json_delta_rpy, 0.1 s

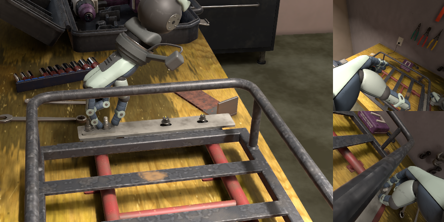R 672 -198 986, 2 7 -100, 96 -28 0, 7, tips 11 25 103, 14 53 105, 5 37 55, -8 36 48. L 516 160 1351, 33 -78 -53, -86 -48 17, 81, tips 13 10 103, 18 -89 104, 3 -89 105, -11 -90 102. Camera 1046 505 1470, -50 -71 -50, -83 56 2

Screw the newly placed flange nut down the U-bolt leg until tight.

{"right": {"position": {"x": -0.3, "y": -0.2, "z": -0.3}, "rotation": {"roll": -0.6, "pitch": -0.1, "yaw": 3.6}, "grip": 0.00, "thumb": {"thumb_x": 0.6, "thumb_y": 8.6, "thumb_z": -4.0}, "index": {"index_x": 1.9, "index_y": -9.5, "index_z": -4.0}, "middle": {"middle_x": 0.0, "middle_y": 0.1, "middle_z": -2.2}, "ring": {"ring_x": 0.1, "ring_y": 0.2, "ring_z": -1.3}}, "left": {"position": {"x": 0.3, "y": -0.3, "z": -0.1}}}
